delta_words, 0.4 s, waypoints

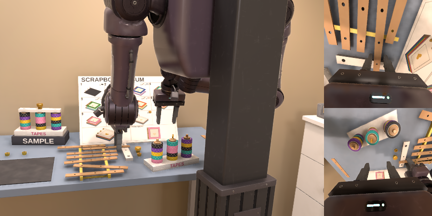R 28 319 1156, -6 97 25, -97 0 -24, 51. L -165 454 1225, -2 100 -1, -35 0 94, 32. Base. Camera 472, 1 23 97, 100 -4 0

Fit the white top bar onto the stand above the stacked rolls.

R right 0 L right 0 tipaway 0 close 15 B500500500
